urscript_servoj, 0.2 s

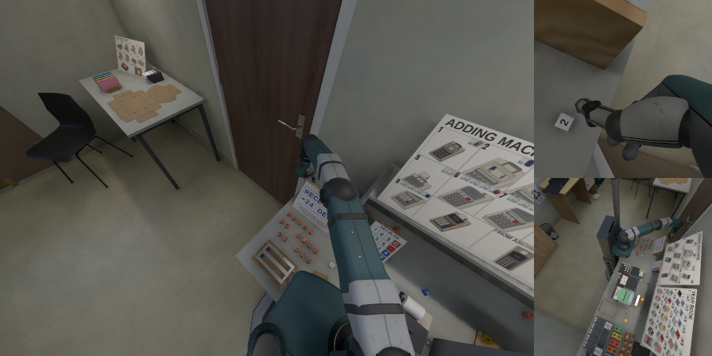R joints -40 79 36 66 -115, 604 405 71, 54 -26 -80, -73 34 -60, 0, tips 68 48 110, 20 47 121, 5 37 105. Torso joints 707. Base. Camera -2 219 850, 46 36 -81, 62 -79 0
servoj([-0.6945, 1.3777, 0.6207, 1.1517, -2.0039])
rq_move(255)
set_thumb([0.068, 0.048, 0.110])
set_index([0.020, 0.047, 0.121])
set_middle([0.005, 0.037, 0.105])
set_torso([0.707])
set_base([0.000, 0.000, 0.0000])

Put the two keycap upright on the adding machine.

servoj([-0.6927, 1.4146, 0.5792, 1.1426, -2.0430])
set_thumb([0.069, 0.048, 0.110])
set_index([0.020, 0.047, 0.122])
set_middle([0.005, 0.038, 0.105])
set_base([0.000, 0.000, 0.0003])
